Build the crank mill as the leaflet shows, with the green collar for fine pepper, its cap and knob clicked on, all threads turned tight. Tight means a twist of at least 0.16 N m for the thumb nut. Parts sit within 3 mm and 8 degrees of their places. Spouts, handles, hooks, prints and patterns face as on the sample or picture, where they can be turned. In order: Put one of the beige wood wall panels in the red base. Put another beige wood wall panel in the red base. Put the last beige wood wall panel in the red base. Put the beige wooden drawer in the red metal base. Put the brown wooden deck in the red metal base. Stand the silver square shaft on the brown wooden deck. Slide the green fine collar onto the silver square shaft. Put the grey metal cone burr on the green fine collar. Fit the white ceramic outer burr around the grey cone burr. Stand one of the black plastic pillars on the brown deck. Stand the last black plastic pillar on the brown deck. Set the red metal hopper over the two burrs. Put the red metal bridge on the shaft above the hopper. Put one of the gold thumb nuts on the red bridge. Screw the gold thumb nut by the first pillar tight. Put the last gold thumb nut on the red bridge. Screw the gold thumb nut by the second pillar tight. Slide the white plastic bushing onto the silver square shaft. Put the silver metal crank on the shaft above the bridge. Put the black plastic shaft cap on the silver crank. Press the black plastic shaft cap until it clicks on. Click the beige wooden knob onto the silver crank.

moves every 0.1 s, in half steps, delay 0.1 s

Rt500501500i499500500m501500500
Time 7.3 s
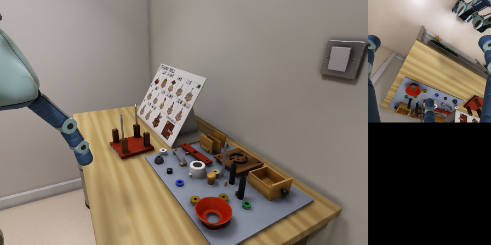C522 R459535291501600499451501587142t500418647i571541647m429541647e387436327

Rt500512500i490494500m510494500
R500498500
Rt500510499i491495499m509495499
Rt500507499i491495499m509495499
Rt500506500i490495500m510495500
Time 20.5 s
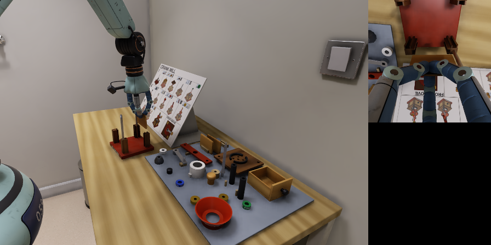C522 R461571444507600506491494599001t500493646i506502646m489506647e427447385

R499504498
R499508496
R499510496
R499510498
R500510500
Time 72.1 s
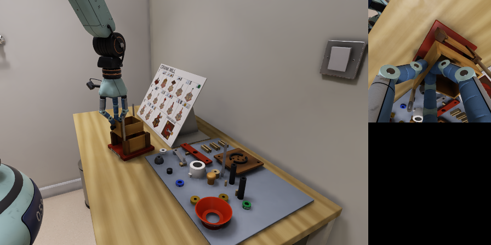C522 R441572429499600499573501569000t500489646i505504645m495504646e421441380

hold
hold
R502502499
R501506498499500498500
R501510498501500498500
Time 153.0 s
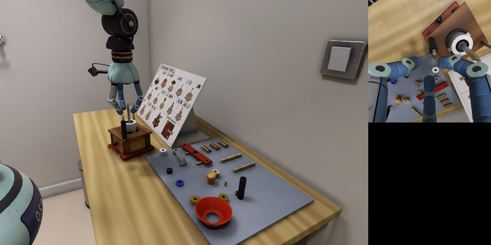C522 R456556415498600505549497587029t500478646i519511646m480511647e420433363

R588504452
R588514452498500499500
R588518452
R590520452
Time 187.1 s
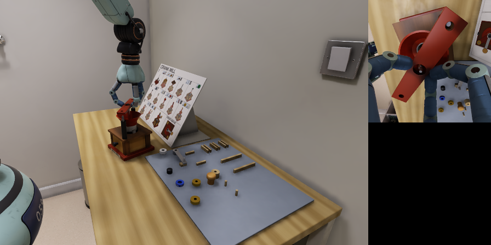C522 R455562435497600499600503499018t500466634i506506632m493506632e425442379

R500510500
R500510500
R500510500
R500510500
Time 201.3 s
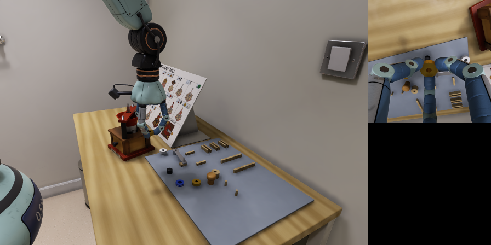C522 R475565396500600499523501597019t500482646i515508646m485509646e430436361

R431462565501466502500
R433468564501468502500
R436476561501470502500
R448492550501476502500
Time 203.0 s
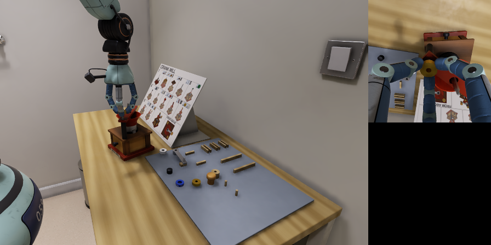C522 R450560419500600498484502599019t500482646i515508646m485508646e420435368

R500508500
R500508500t500513493i487490492m513490492
R500510500
R500508500
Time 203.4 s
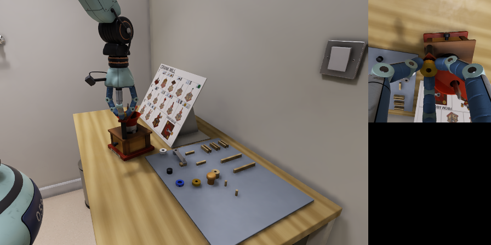C522 R450562419500600498484502599019t500482646i515508646m485508646e420435369

hold
hold
R500502500500522500500
R500502500499548498500
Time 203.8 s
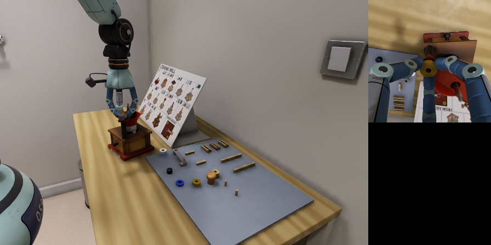C522 R451563419500600498484502599019t500481646i515508646m485508646e421436370

R500502500499574498500
R500502500499596498500
R500502500499606498500
R500502500499608498500
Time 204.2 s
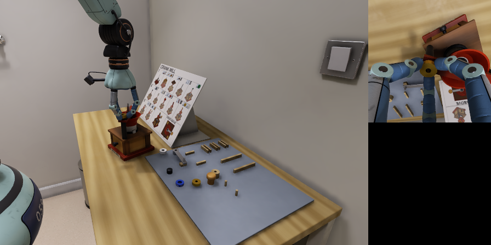C522 R451563420500600498535502594019t500481646i515508646m485508646e421436370

R499502498499606498500
R499502498499608496500t500514494i488490493m513491493
R500502500497608497500
R499502498499608498500
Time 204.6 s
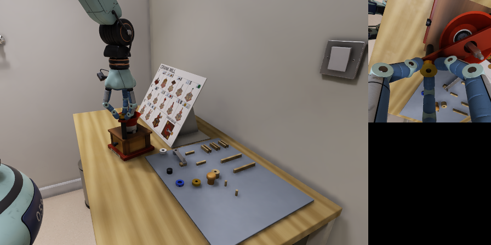C522 R451563419500600498592501540019t500482646i515508646m485508646e421436370

R499502498499608498500
R499502498499608496500
R500502500499606496500
R500502500499606498500
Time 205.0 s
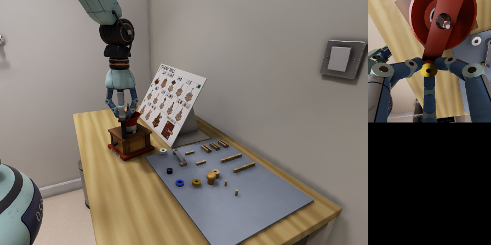C522 R451563419500600498592499461019t500482646i515508646m485509646e421436370

R499502498499606498500
R498502501499608496500m513489493
R498502501497608497500
R498502501499604498500
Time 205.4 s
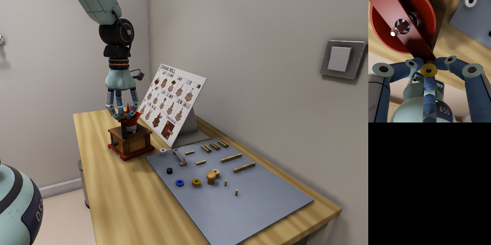C522 R451563419500600498537498407019t500482646i515508646m485509646e421436370

R498502501499584498500
R500502500499562498500
R500502500498534499500
hold
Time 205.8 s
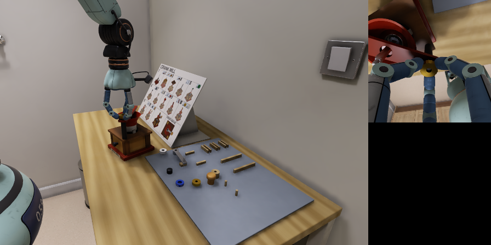C522 R451563419500600498474498403019t500482646i515508646m485508646e421436370

R500502500500500500500
hold
hold
R501500502500498500500t500510495i490493494m509491494
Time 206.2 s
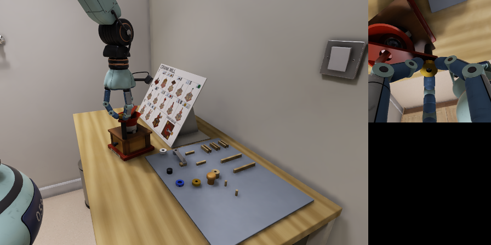C522 R451563419500600498469498405019t500482646i515508646m485508646e421436370

R501496502500494500500t500503498i496497498m503497498
R501496502500480500500t500499500i501500500m499500500
R501498502500462500500t500497500i503501500m498502500
R501498502501444502500t500496500i504502500m497502500
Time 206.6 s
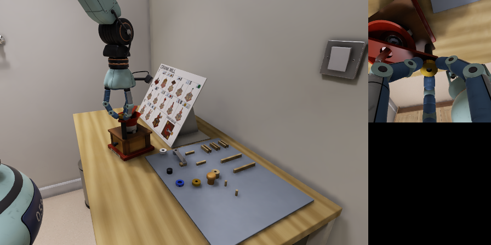C522 R451563419500600498479498402023t500480646i517509647m483509647e421436370

R500498500501426502500
R500500500501410502500t500499500m498501500
R500500500501398504500t500499500i502501500m497501500
R500500500501394504500i501501500m498501500
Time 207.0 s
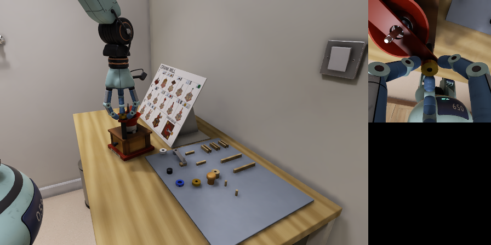C522 R451562419500600498537498407029t500477646i520511646m481511647e421436369

R500500500501392504500t500499501i501501500
R500500500501394502500m499501500
R500500500501394502500
R500500500501392504500
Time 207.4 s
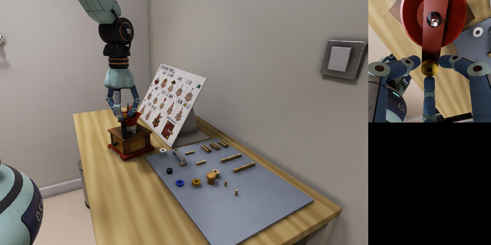C522 R451562419500600498593499462032t500476647i521512646m479512647e421436369

R500500500501392504500
R500500500501392504500
R500500500501392502500
R500500500501394502500
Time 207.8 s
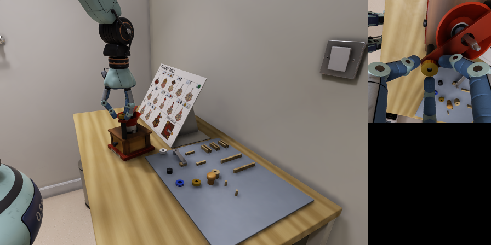C522 R451562419500600498591501541032t500476647i521512646m479512647e421436369

R500500500501394504500
R500500500501394504500
R500500500501392502500
R500500500501392502500
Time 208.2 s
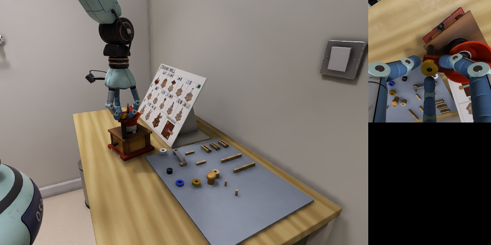C522 R451562419500600498535502594032t500476647i521512646m479512647e421436369

R500500500501392504500
R500500500501394504500
R500500500501394502500
R500500500501392502500
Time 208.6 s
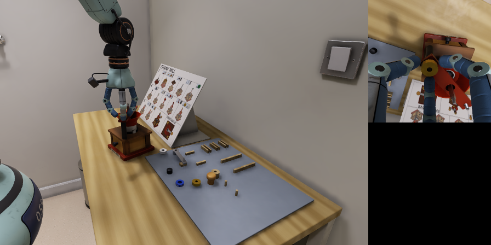C522 R451562419499600498457502590032t500476647i521512646m479512647e421436369

R500500500501392502500
R500500500501392504500
R500500500501392504500
R500502500501394502500
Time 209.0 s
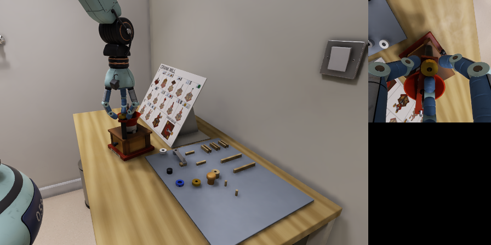C522 R451562419499600498405500531032t500476647i521512646m479512647e421436369

R500500500501394502500
R500500500501392504500
R500500500501396504500
R500500500501414502500
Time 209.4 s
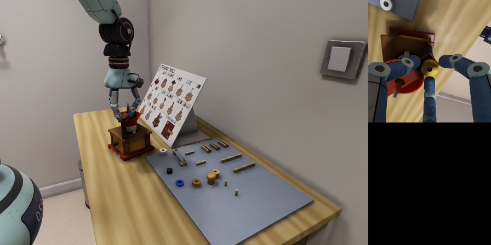C522 R451562419499600498411498454032t500476647i521512646m479512647e421436370

R500500500501438502500
R500500500500468500500
R500500500500488500500
hold
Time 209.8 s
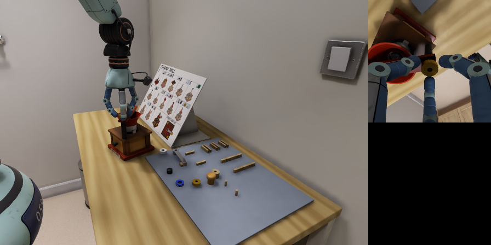C522 R451562419500600497436498424032t500476647i521512646m479512647e421436370

hold
R502500499500502500500t500506500i496498500m505497500
R502500499500504500500
R502500501500506500500t500506500i496498500
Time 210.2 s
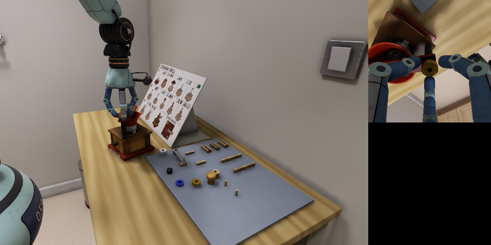C522 R451562419500600497435498424028t500479647i520511647m481511647e421436370

R501500502500508500500t500506500i496498500m505497500
R500500500500524500500t500500499i496498500m501500500
R499500498499546498500t500502499i498499499m502498499
R499502498499574498500t500506497i493497497m507495496
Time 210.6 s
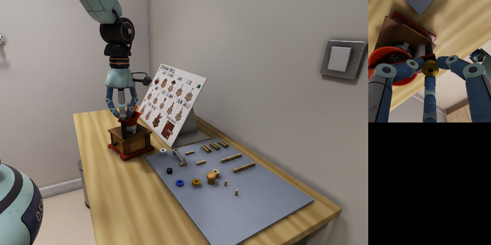C522 R451562419499600497425498434022t500482647i517509647m483510647e421436370

R498502501499594496500t500511495i489495494m512492493
R500500500499602496500t500513494i486493493m514491492
R501500502499602496500
R501500502499604498500t500511495i486494493
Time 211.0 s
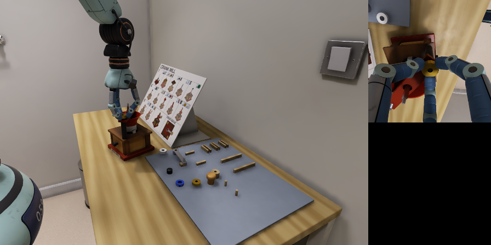C522 R451562419500600498400500496019t500484646i516508646m484510646e421436370

R499500502499606498500
R499500502499604496500i486495493m512490493
R501500502499604496500
R501500502499604496500
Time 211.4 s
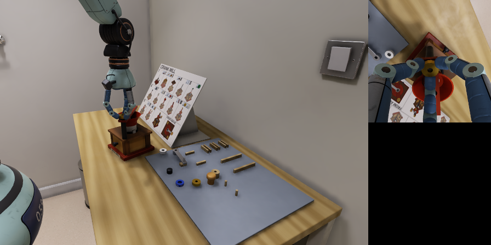C522 R451563419500600497427502568019t500483646i516508646m485510646e421436370

R501500504499604498500
R501500504499604498500
R503500503499604496500
R503500503499606496500
